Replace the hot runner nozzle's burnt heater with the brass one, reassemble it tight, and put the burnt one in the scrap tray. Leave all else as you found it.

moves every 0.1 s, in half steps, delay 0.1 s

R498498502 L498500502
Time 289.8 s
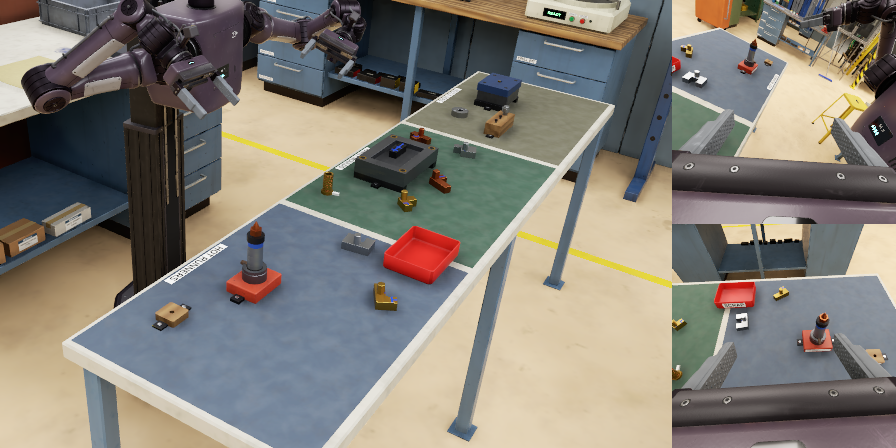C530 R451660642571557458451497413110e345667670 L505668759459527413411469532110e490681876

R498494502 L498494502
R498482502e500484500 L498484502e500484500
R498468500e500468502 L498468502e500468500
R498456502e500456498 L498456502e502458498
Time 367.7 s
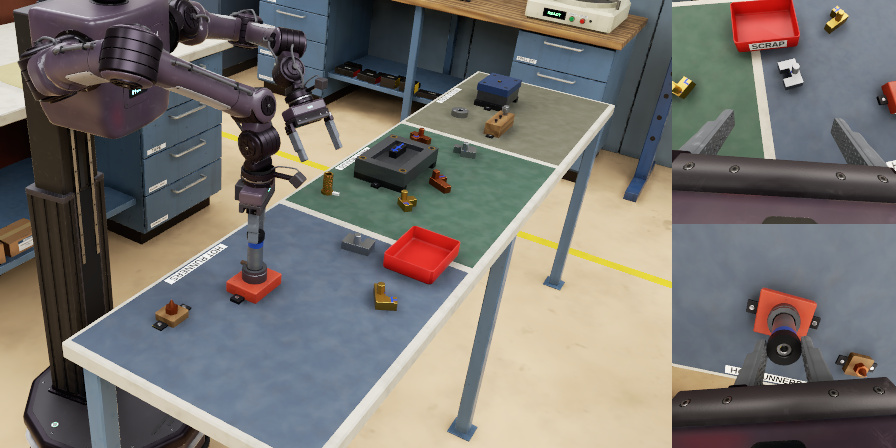C530 R476712595500600500500500400037e424605556 L509697674544579457431500428110e449651772

R496500500500398500500
R496500498500398500500e504500504
R496500498500398500500e502502502
R496498498500398500500e502504500
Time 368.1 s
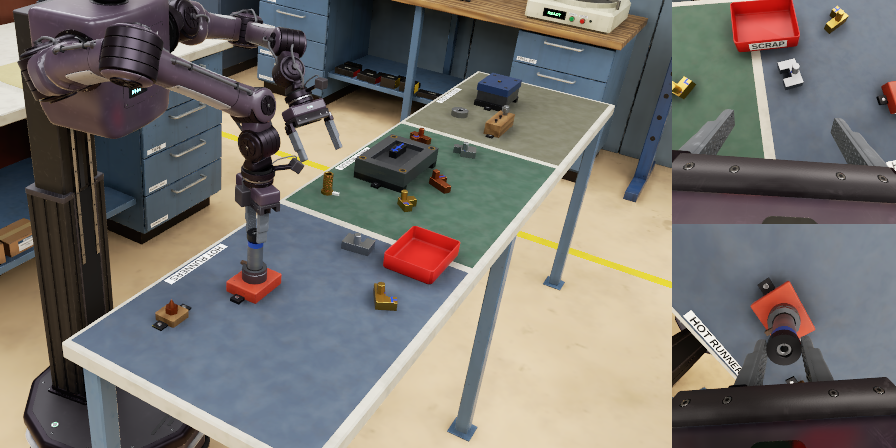C530 R476712595500600500570500429037e424605556 L509697674544579457431500428110e449651772

R496498498500398500500e502504500
R496496498500398500500e504504502
R496496498500398500500e502500502
R496494498500398500500
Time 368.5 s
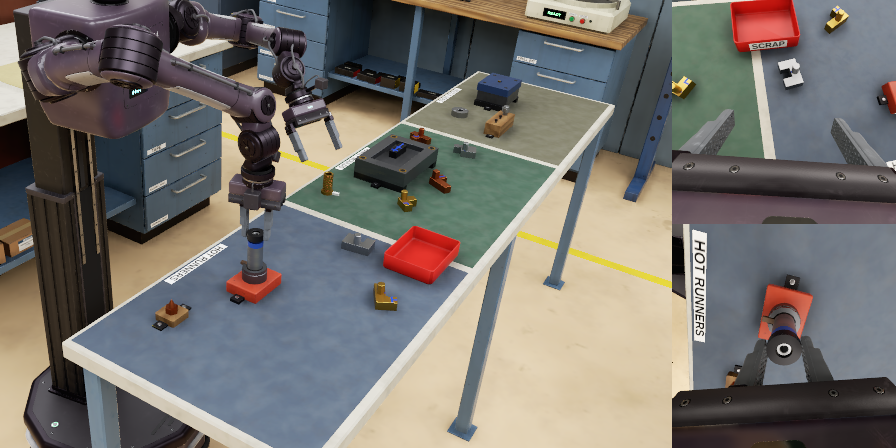C530 R476712595500600500600500498037e423605556 L509697674544579457431500428110e449651772

R496492498500398500500
R496492498500420500500
R498494498500462500500
hold
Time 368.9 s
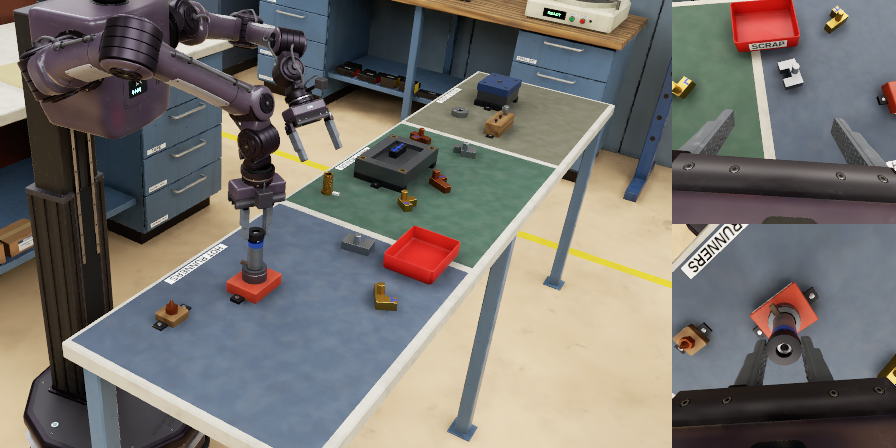C530 R476711595500600500586500551037e423601558 L509697674544579457431500428110e449651772

hold
R498480498
R496462496500506498500
R490460486500524500500
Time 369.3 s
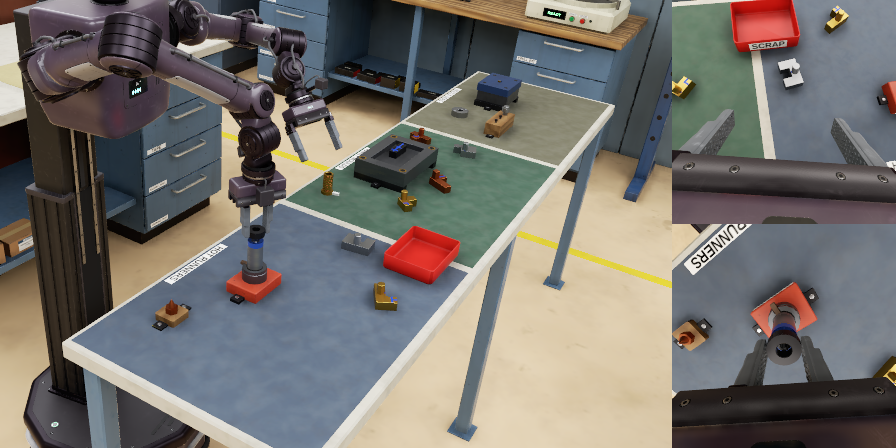C530 R476707595500600500587500550037e422599557 L509697674544579457431500428110e449651772

R484470474500544500500
R481482462500564500500
R479490454500578500500
R475496452500584500500
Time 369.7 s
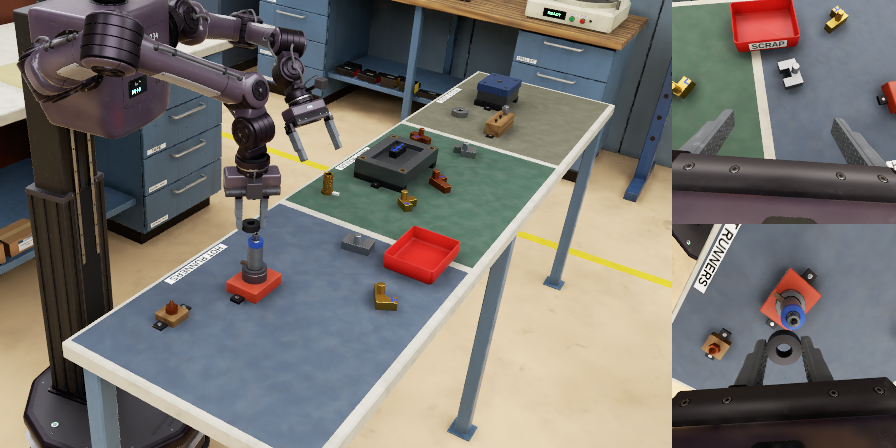C530 R473702587500600500600500506037e415600551 L509697674544579457431500428110e449651772

R475500450500586500500
R475504450500586500500
R475508452500586500500e472518474
R475516452498588500500e474520476
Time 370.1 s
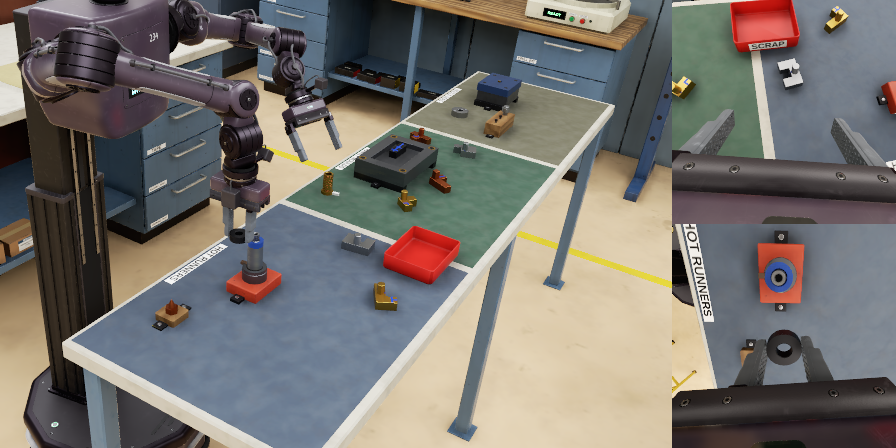C530 R468704576500600500583500444037e407604543 L509697674544579457431500428110e449651772

R477528452498586500500e476528476
R477550454500582500500e482538478
R479568458500576500500e490548480
R482584468500558500500e496564480
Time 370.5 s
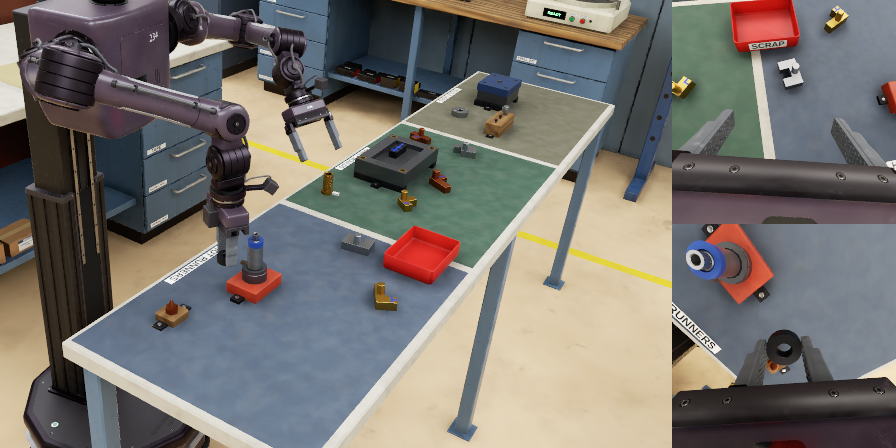C530 R463714566499600500534500406037e403613538 L509697674544579457431500428110e449651772

R488594478500538500500
R492596488500520498500
R496586496e518552502
R498566502e516552504
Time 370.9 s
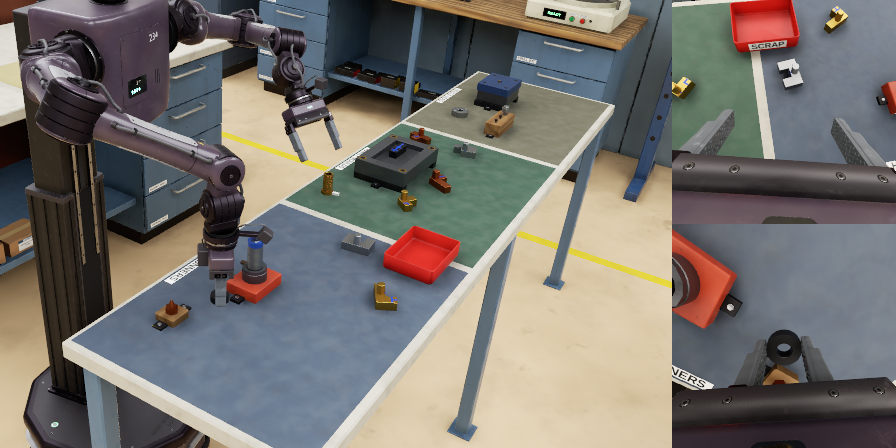C530 R462735563500600500516500401037e405625536 L509697674544579457431500428110e449651772

R498548502500500500500
R498530500
R498520500
hold
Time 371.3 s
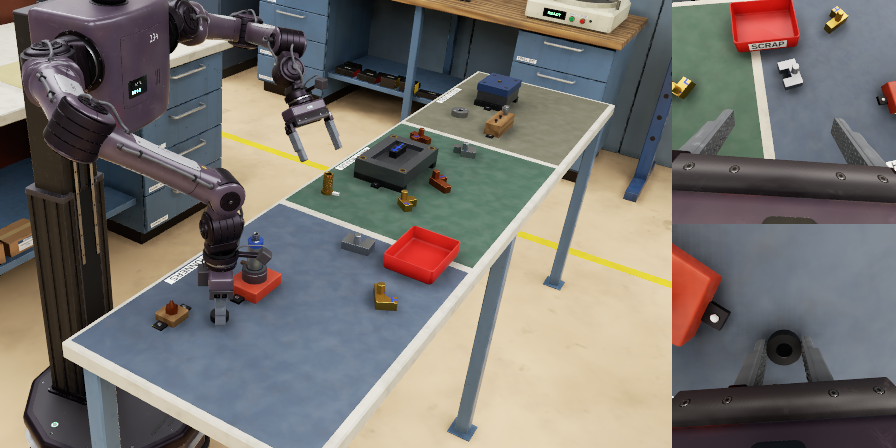C530 R461743563499600500516500401037e406631537 L509697674544579457431500428110e449651772

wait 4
R498498502
hold
hold
hold
R498500500500500500517
hold
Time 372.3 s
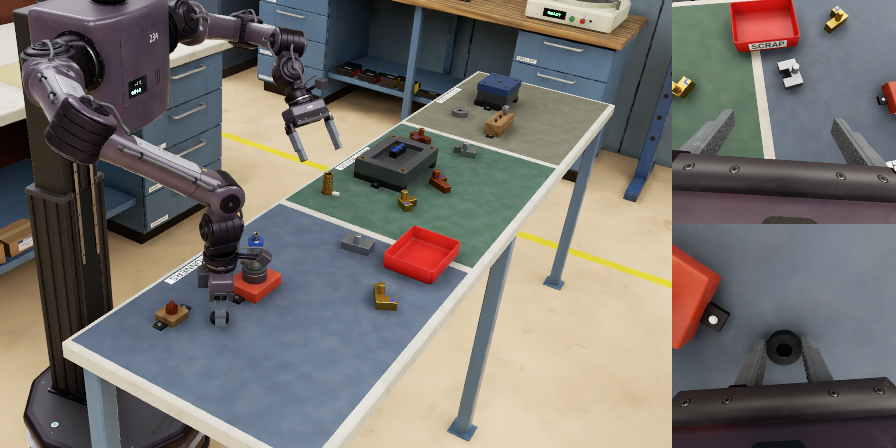C530 R462744563500600500516500401037e407631537 L509697674544579457431500428110e449651772

hold
hold
hold
hold
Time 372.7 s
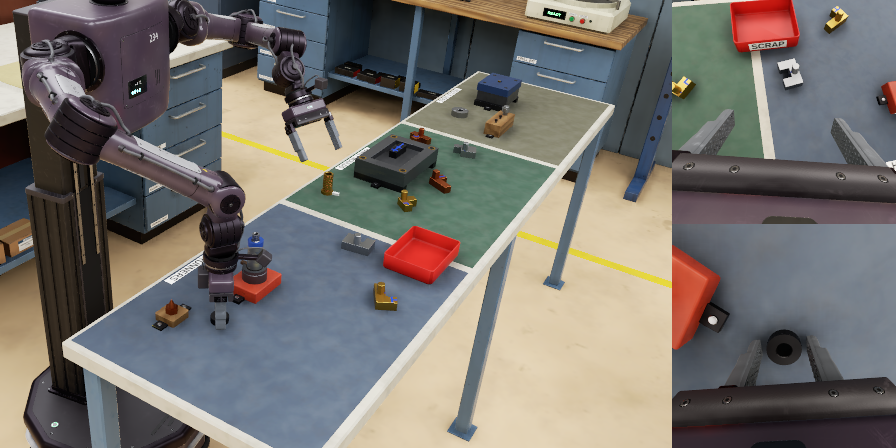C530 R462744563499600500516500401054e407631537 L509697674544579457431500428110e449651772

R498488500
R498468500
R498444502
R498420502500502498500
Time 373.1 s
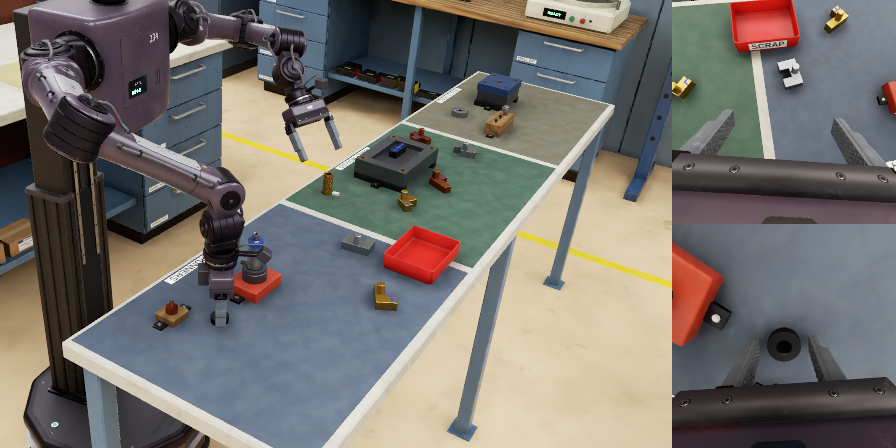C530 R462739563500600500516500401054e405628536 L509697674544579457431500428110e449651772

R500406508498504496500
R502402514498506492500
R506408526498510486500
R507418538498514480500e476470496
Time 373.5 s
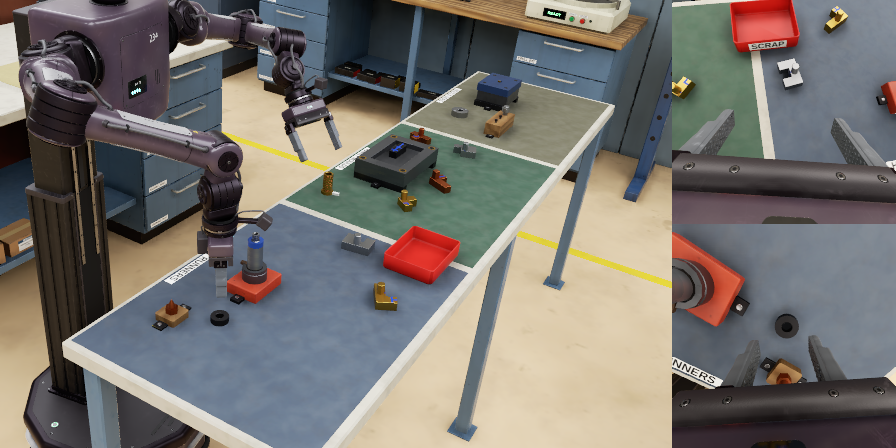C530 R462719565505600499512498401054e397621534 L509697674544579457431500428110e449651772

R511434544498518476500
R511452548498520474500
R511470550498520474500
R513480548498520472500
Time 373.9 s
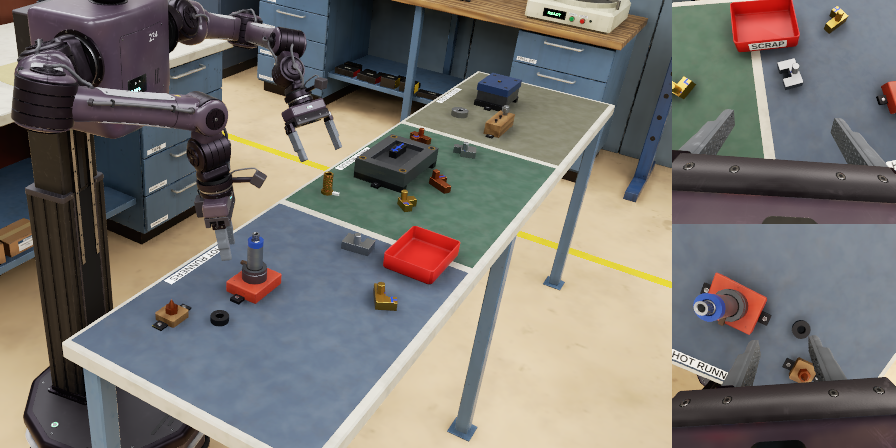C530 R465706575523597495498496400054e395618534 L509697674544579457431500428110e449651772

R513486548498520472500
R513490550496520472500
R513494550496520472500
R513496548498520472500e562494531
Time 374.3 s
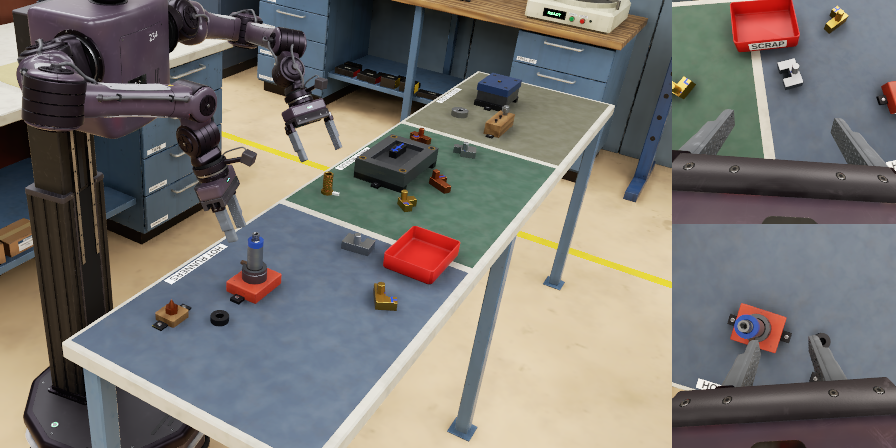C530 R469703586542590488482496402054e403617536 L509697674544579457431500428110e449651772

R517504544498520472500e569494539
R521520536498518474500e575510545
R524540522498514482500
R526558504
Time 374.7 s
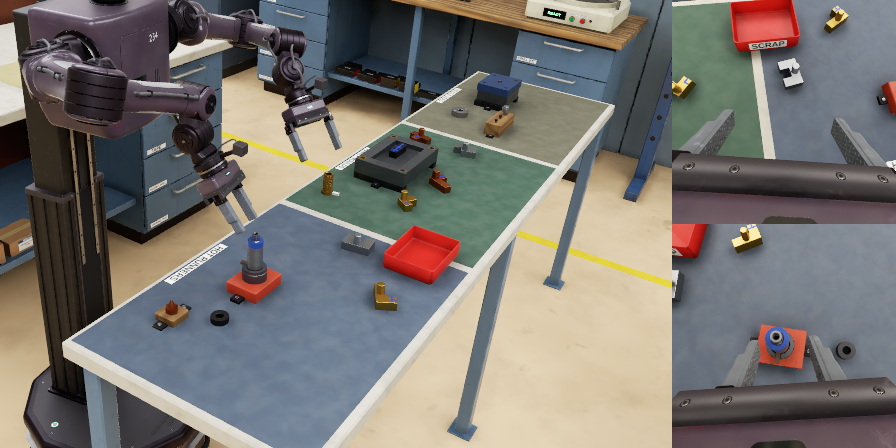C530 R473706595556580480468499405054e418619545 L509697674544579457431500428110e449651772

R524566492
R520558488
R514542490
R510528494
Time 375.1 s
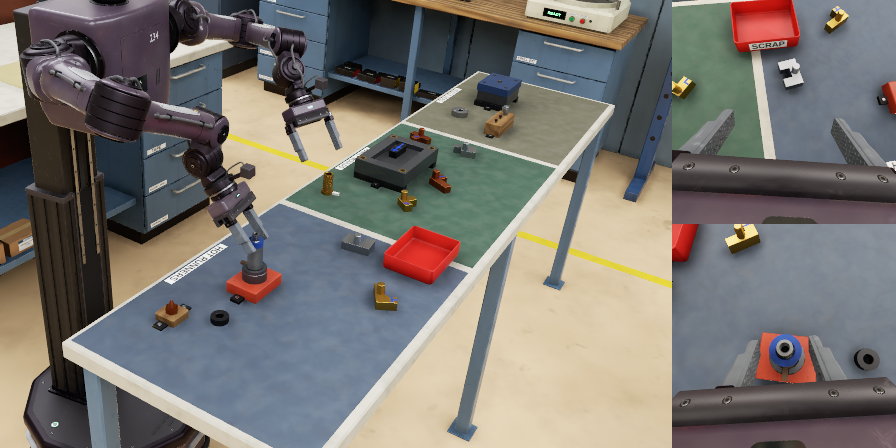C530 R479720594557579478466499406054e420627546 L509697674544579457431500428110e449651772

R506516498
R500506498
hold
hold
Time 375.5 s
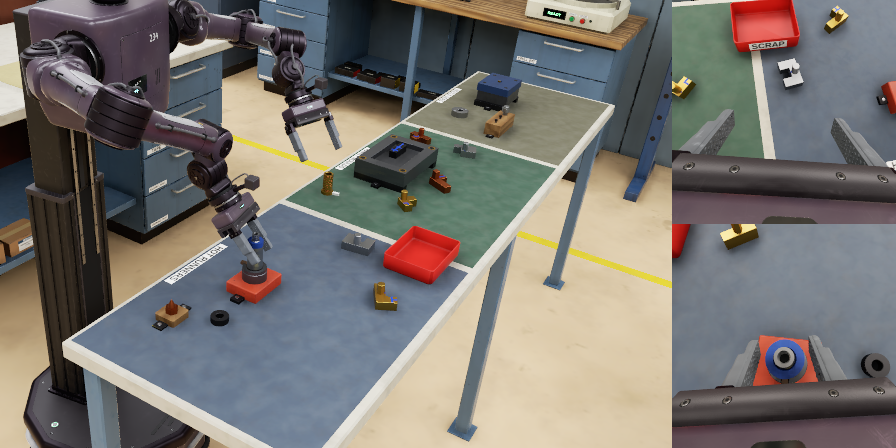C530 R480723593557579479466499406054e420628546 L509697674544579457431500428110e449651772

hold
R498500500
R498500500500500498460 L498498500500500500460
R498498500500500498460 L498498500500500500460
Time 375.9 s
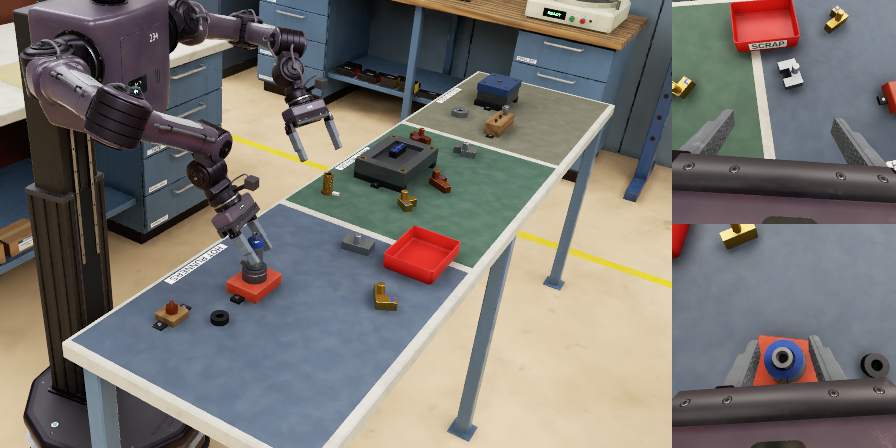C530 R480723593558579479466500406054e420628545 L509697674544579457431500428110e449651772

R498498500500500500460 L496498500500500500460
hold
R498498500500500500460 L496498500500500500460
R496498500500500500490 L498500500500500500470
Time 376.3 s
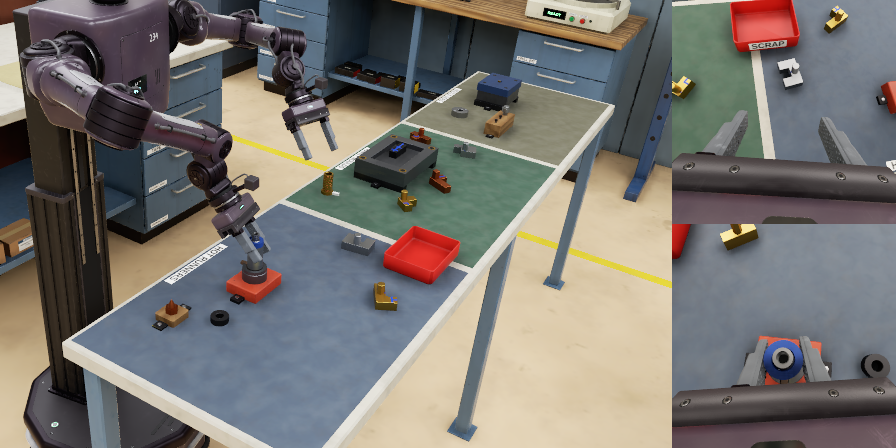C530 R481723593558579479466499406034e420628546 L509697674544579457431500428065e449651772

R496498500500500500490
R498498500500500500490
R498496500 L494498496
R496476500 L486498480500504500500
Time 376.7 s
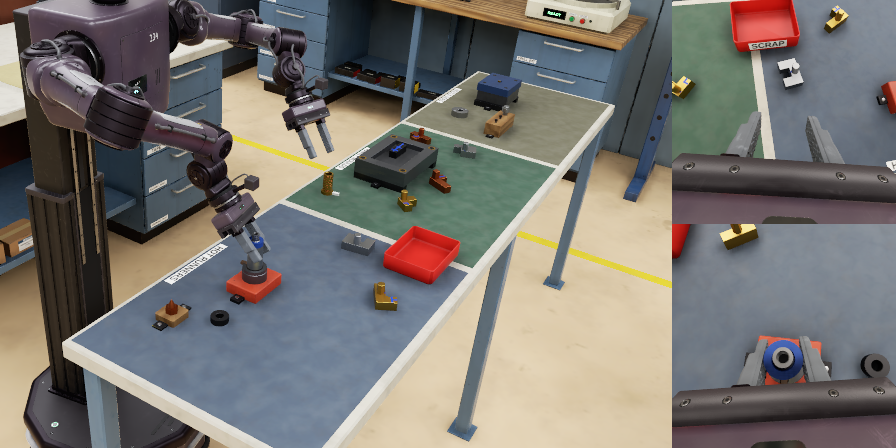C530 R480723593557579479466499406034e420628546 L509698674544579457431500428050e449652771

R496452500 L479500460500508500500
R498434502e490464498 L469500434500514500500
R498424500e488454498 L459502415500518500500
R496420500e486456498 L455502403500520498500e555540429
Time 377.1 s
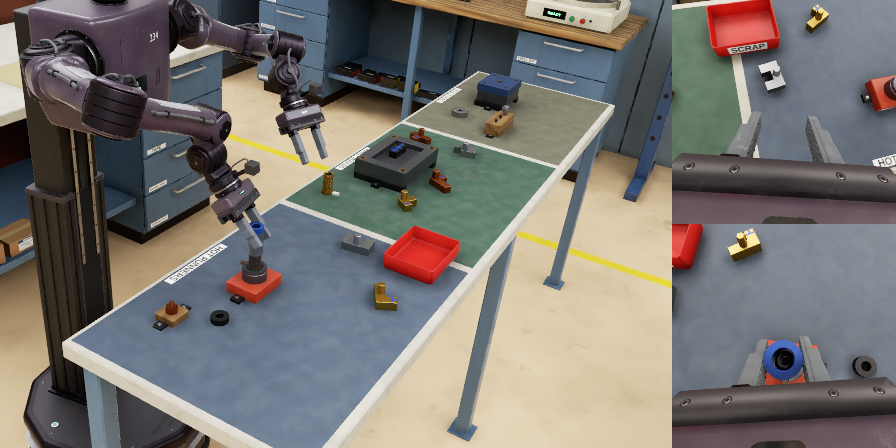C530 R480710593558579479466499406034e418621545 L503698660540579453424499435050e456662762

R494422494e478462492 L453504401500520500500e563512431
R487434466500500500500e446472471 L451502401500522500500e561498429
R473448434e409486449 L451502401500522500500e553508421
R463464411e379506438 L450502397500522500500e549506417
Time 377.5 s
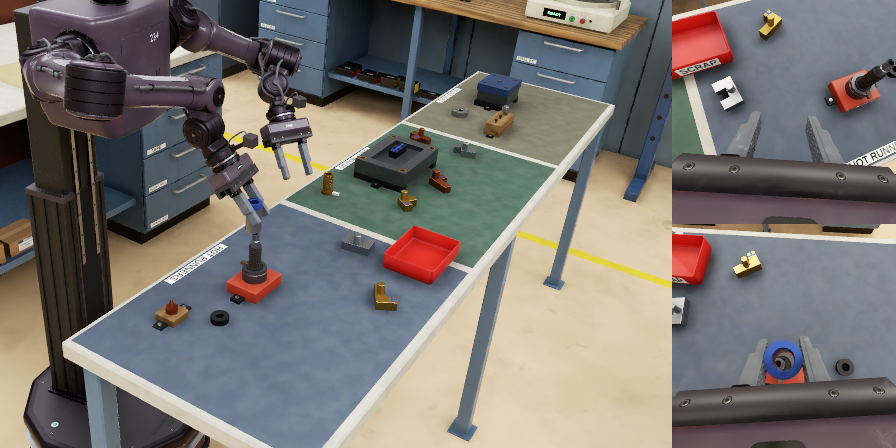C530 R478696586557579479466499406034e406615539 L493699639532579447414500449050e469664746

R460478399e361524444 L450504397500520500500e543506413
R460486397500498498500e351538456 L452504399500520500500
R460490397e352546474 L453506403500522500500
R460492399e362548492 L455508405500520500500
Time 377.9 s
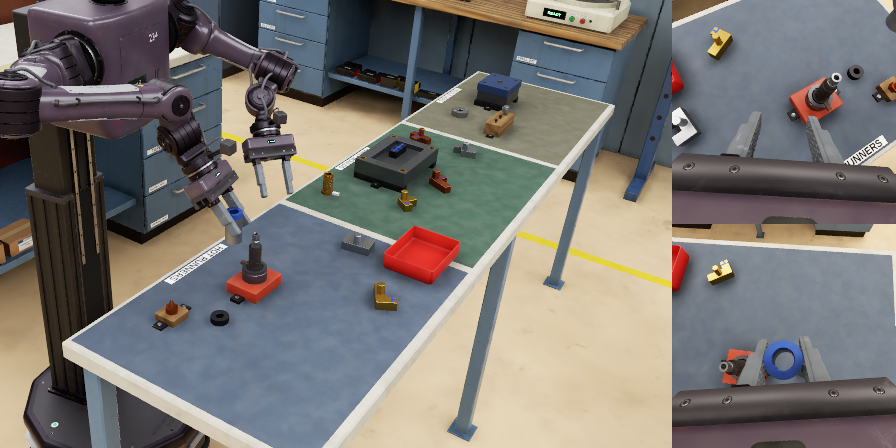C530 R469692564558579480467500405034e374622529 L483700616523579443407500463050e476666726

R460494399500498500500 L457516407498518500500
R461500403 L469532420498516500500
R465508413 L481552436500512500500
R475516440 L495568454
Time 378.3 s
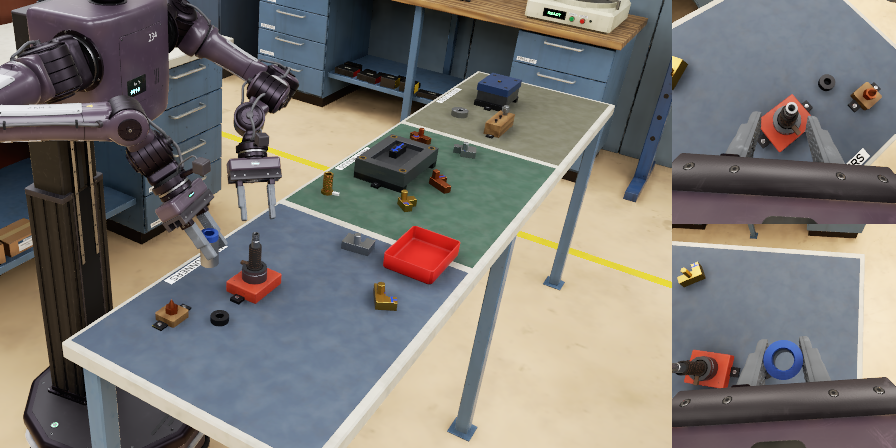C530 R461693542559579481468501405034e349632532 L476708597516579441403500474050e476670711

R486518468 L504576470
R494512490 L508570482
L506558488498500500500
L504542492
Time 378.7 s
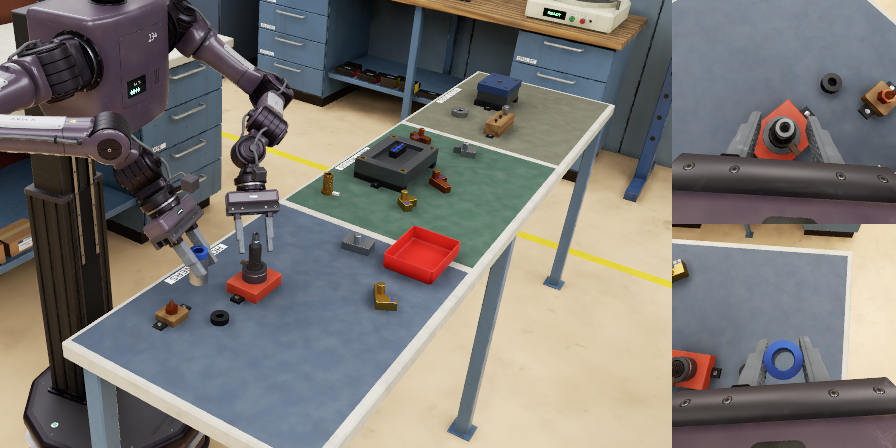C530 R459696537558579481468500405034e346634534 L477723591515579441403500475050e473675708

L502526494
L500512498
hold
hold
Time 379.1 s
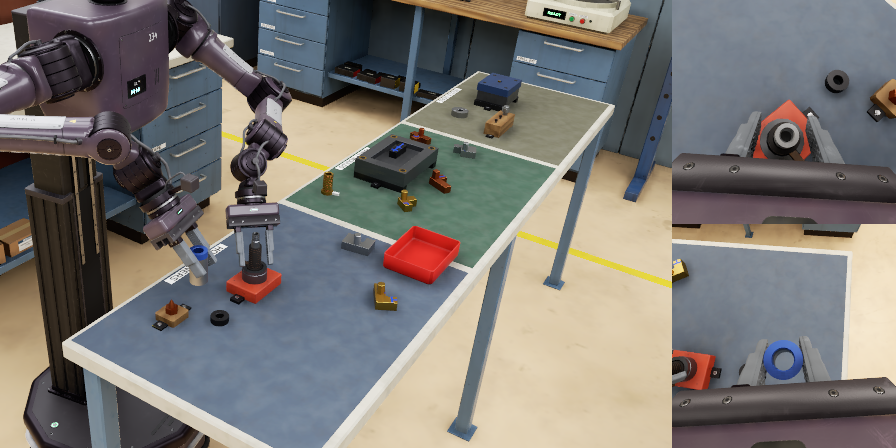C530 R459696537558579481468500405034e346634534 L477727590515579441403500475050e473676708

hold
hold
hold
L500498504
R498496504 L500498506
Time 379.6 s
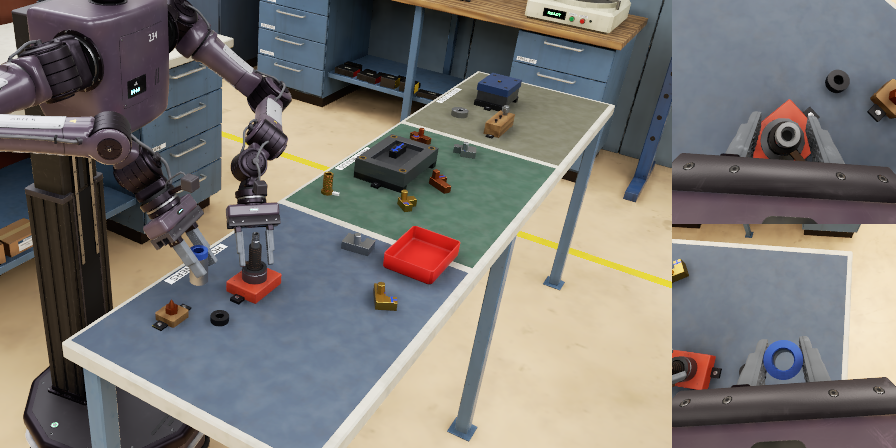C530 R459696537558579481468500405034e346634534 L477727590515579441403500475050e473676708

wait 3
R498498504 L498498502500500500460
L498498502500500500460
L500498502500500500460
hold
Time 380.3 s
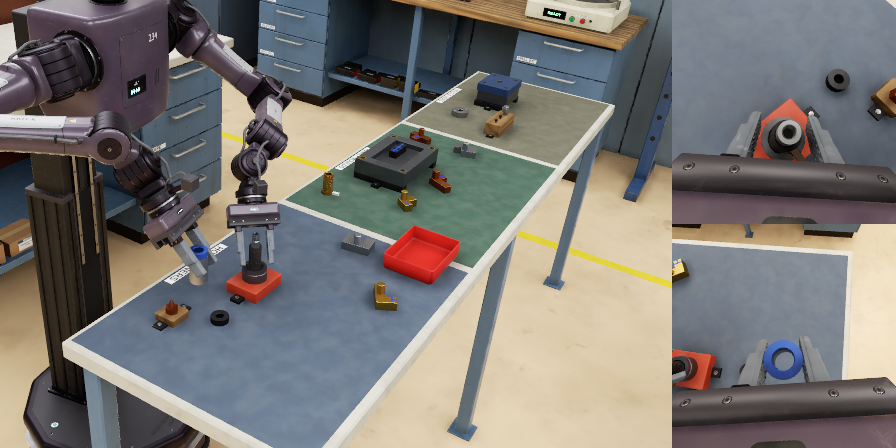C530 R459696538558579481468500405034e346634534 L477727590515579441403500475050e473676708

hold
L498498502498500500461
L502498504
hold
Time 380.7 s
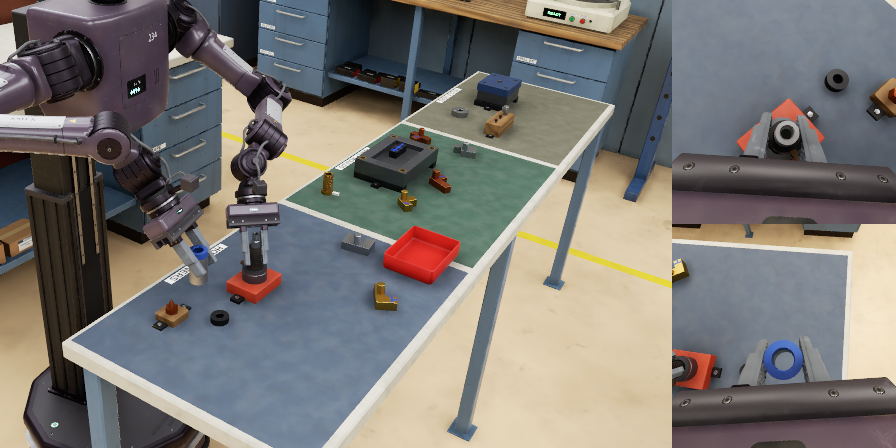C530 R459696538558579481468500405034e346634534 L477727590515579441403500475026e473676708

L502496504
L502490504
L502478504
L502460504
L502438504
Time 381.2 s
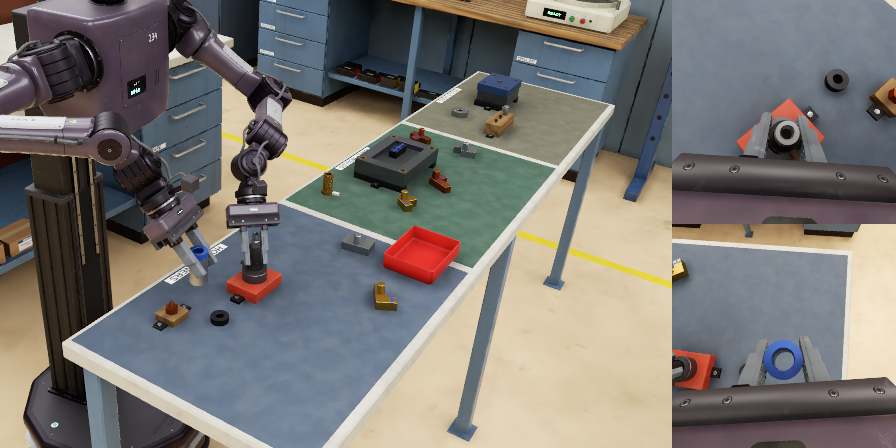C530 R459696537558579481468500405034e346634534 L477727590515580441403500475026e473676708

L500422504
L500408506e512482480
L500408506e512482478
L500414506e514474478
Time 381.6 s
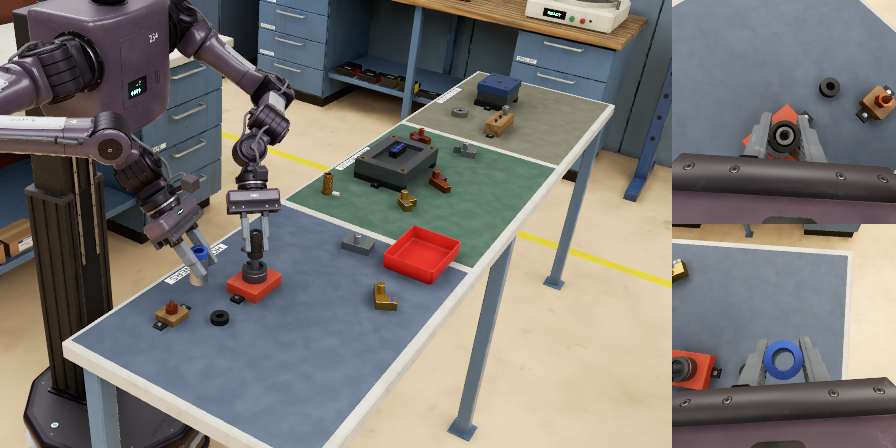C530 R459696537558579481468500405034e346634534 L477714590515580441403500475027e475673706

L498418506e516470478
L506426510498498500500e516470480
L520446512500494500500e512476486
L544466519502488500500e512480502
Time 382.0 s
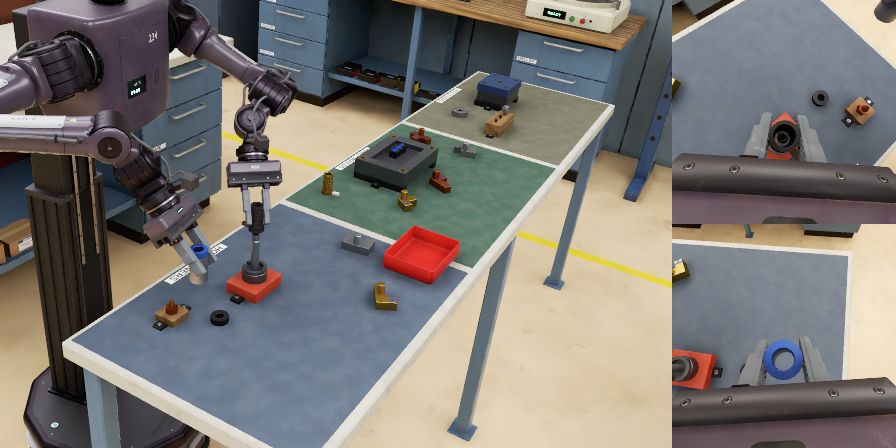C530 R459696538559579481468500405034e346634534 L478699592516579440404500474026e478667703

L574486529500482500500e508486520
L593502539500478500500e505494534
L597510545500476500500e503498534
L597512547500474500500e502498530
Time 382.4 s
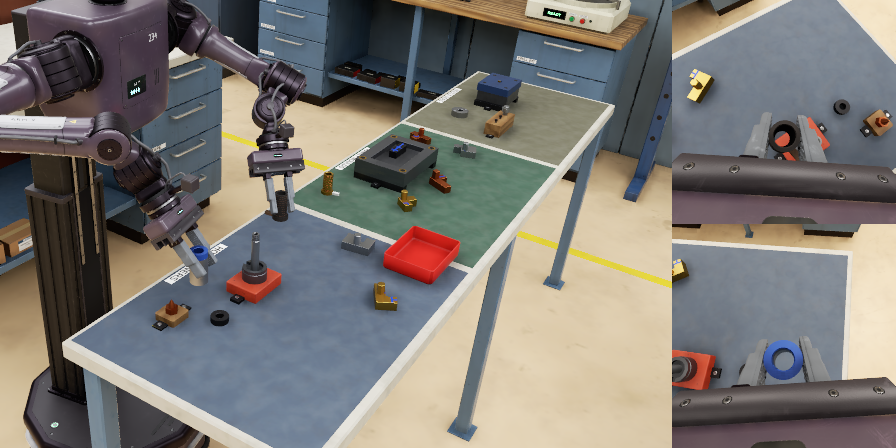C530 R459696538558579481468500405034e346634534 L495697598524579444408500461026e479665709

L595514545500474498500e502496526
L595516543500474498500e502496522
L595516541500474500500e502496516
L597516543498474500500e502494512
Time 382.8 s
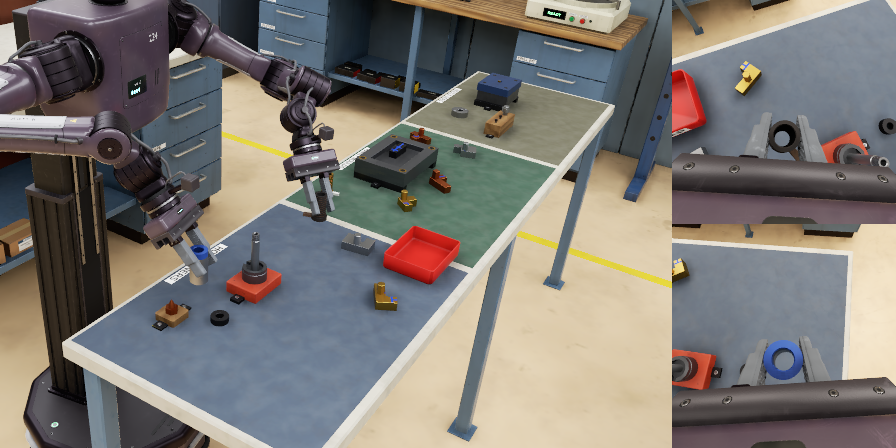C530 R459696538558579481468500405034e346634534 L517701607535579450418500443026e480664714

L595516545498476498500e502494508
L595514545500476498500e504492500
L595514545500474500500e504490492
L595514543500474500500e506488486
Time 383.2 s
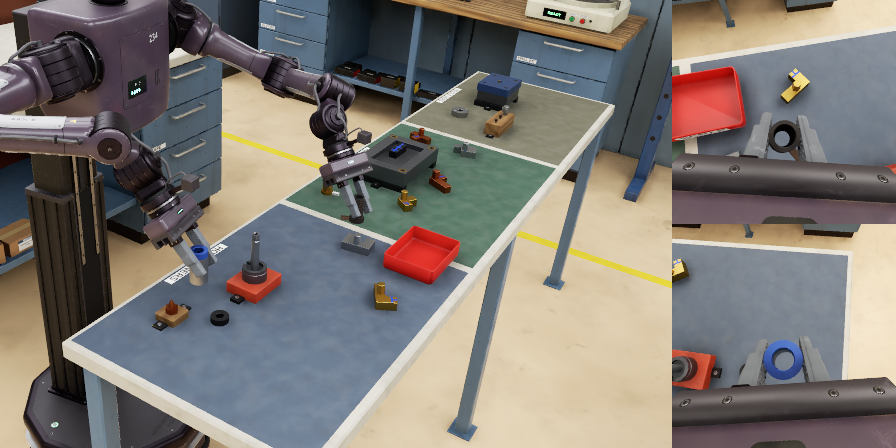C530 R459696538558579481468500405034e346634534 L539705616544579457430500429026e480663715

L595514543500476498500e506488482
L593516545500476498500e506490476
L593518545498476500500e509484466
L587522541498476500500e509482458
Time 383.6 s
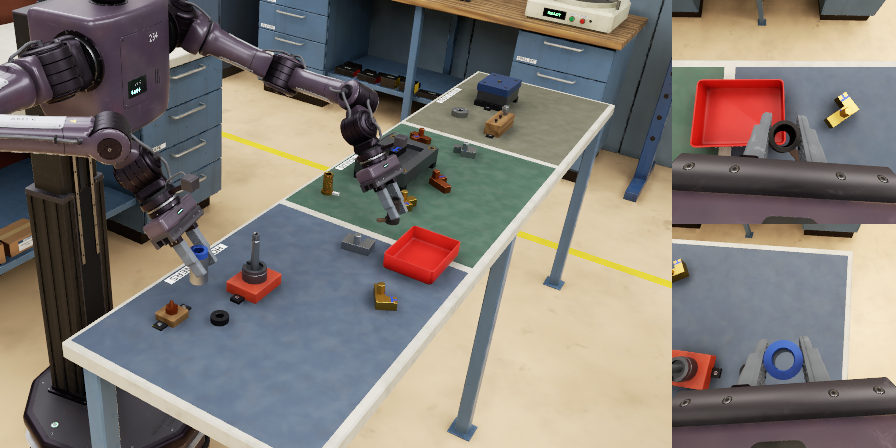C530 R459696538558579481468500405034e345634534 L560709625551579466444500417026e482660711

L579526537500478498500e507484450
L560528529500484498500e505490450
L534526519500490498500e503496460
L512518510e500496478
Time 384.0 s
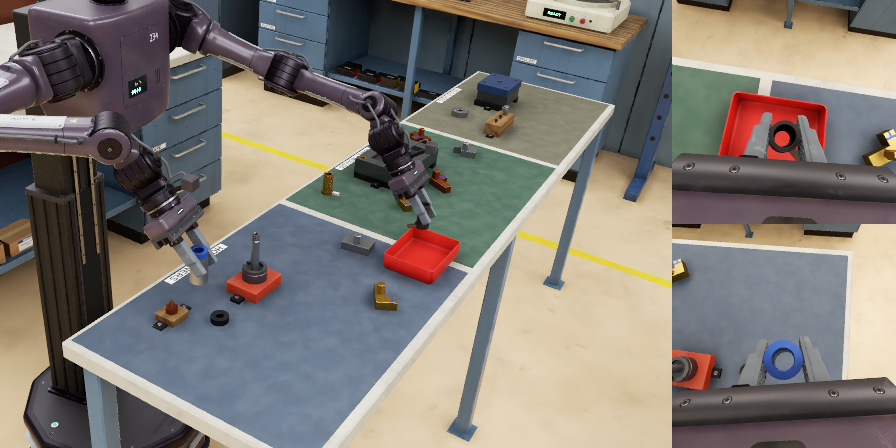C530 R459696538558579481468500405034e345634534 L577716632555579473457500410026e482658704

L500506506
R498496504
hold
hold
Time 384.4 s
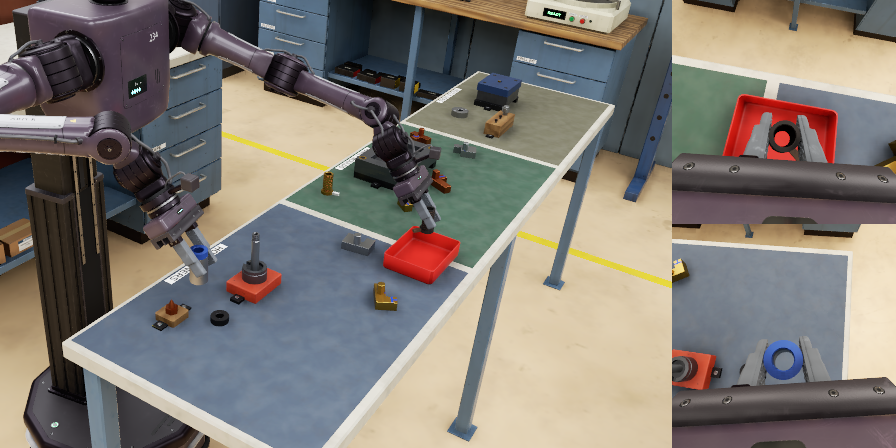C530 R459696538558579481468500405034e345634534 L578718633556579474458500409026e482657704

L496518504500500502500
L496540508
L496560508502500502500
L498566506
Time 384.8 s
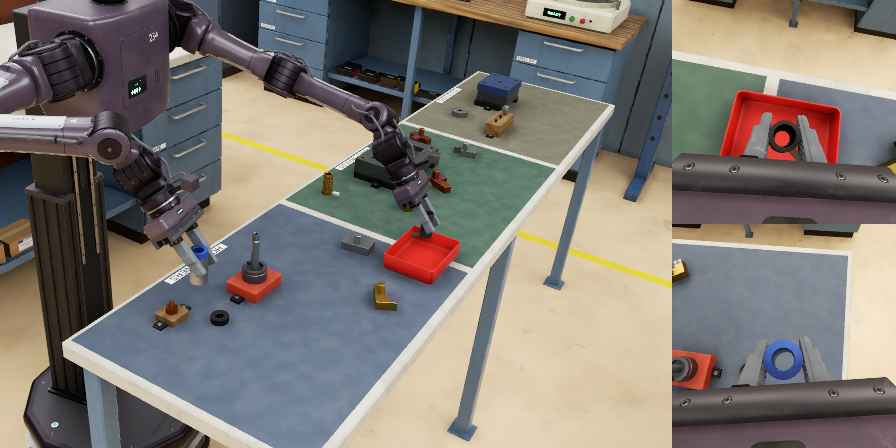C530 R459696538558579481468500405034e345634534 L578724633555579474458500409026e481659701

L496556504
L496540504
L496526506
L494518504
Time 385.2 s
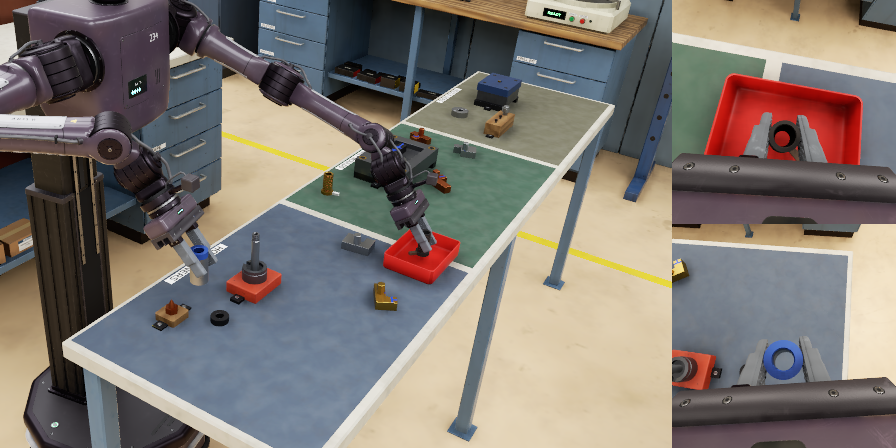C530 R459696538558579481468500405034e345634534 L578736633555580475458500409026e479661695

hold
hold
hold
L492486506
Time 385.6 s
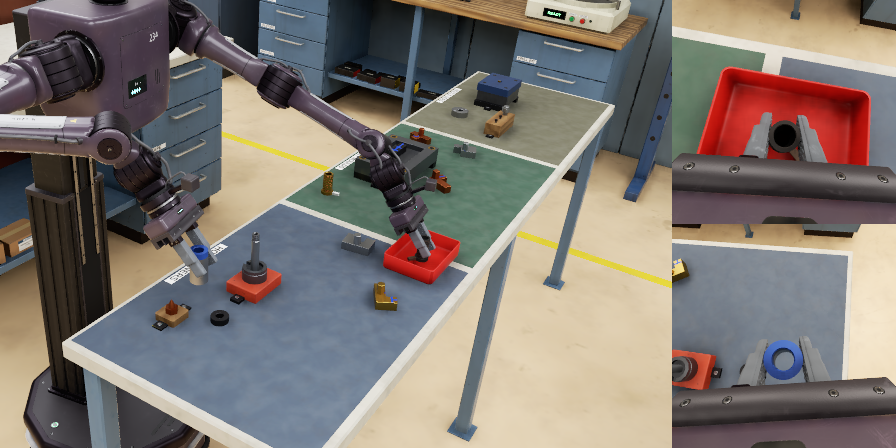C530 R459696538558579481468500405034e345634534 L578738634555580475458501409026e479662694

hold
hold
hold
hold
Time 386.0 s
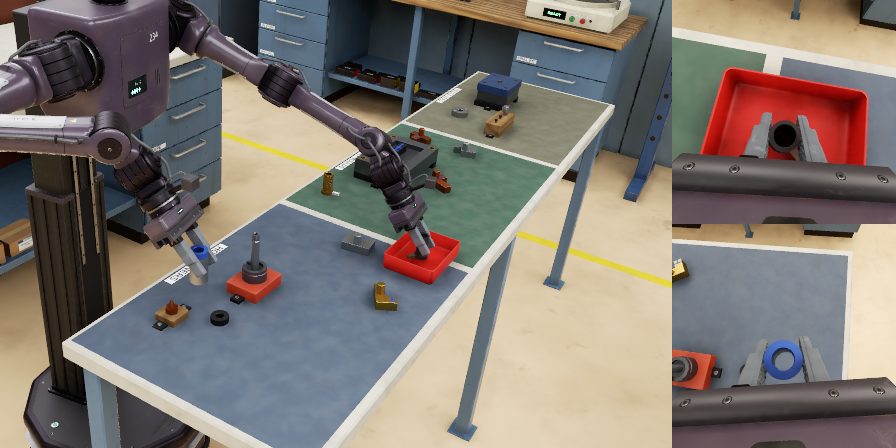C530 R459696538558579481468500405034e345634534 L577737634555580475458500409026e479662696

hold
L500506502500500500525
hold
hold
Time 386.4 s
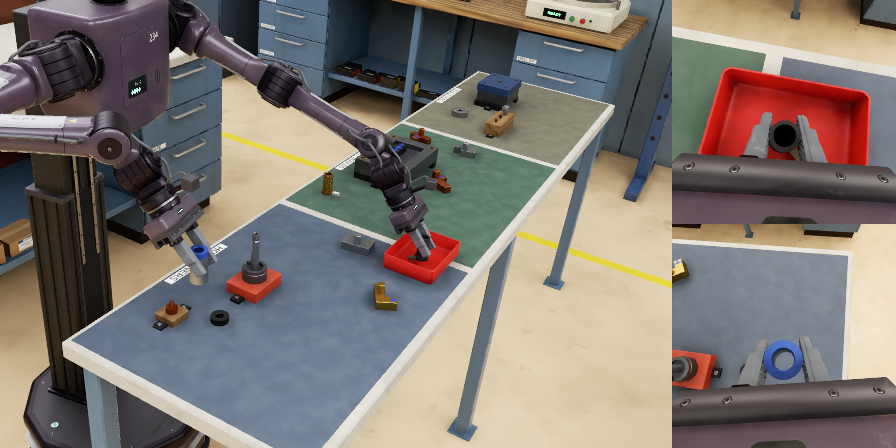C530 R459696538558579481468500405034e345634534 L578738633555580475458500409029e479661693

hold
hold
hold
L492490506
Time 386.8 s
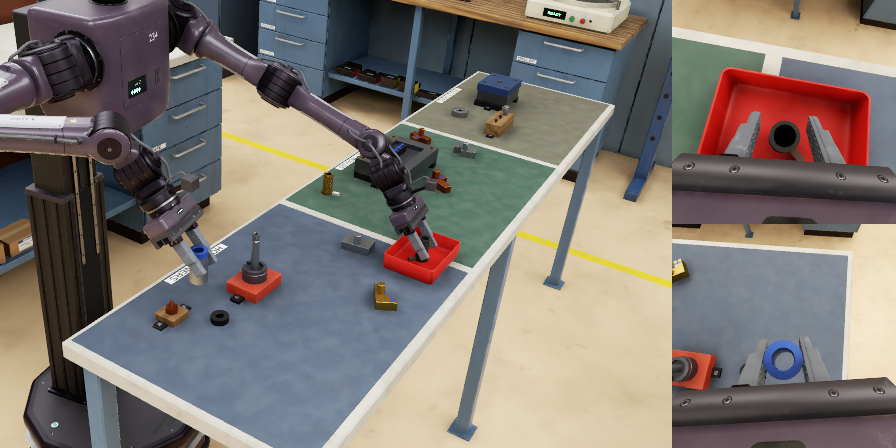C530 R459696538558579481468500405034e346634534 L578738634555580475458501409051e479661694

L488474508
L482450510
L472424516498498500500
L459422533498492500500
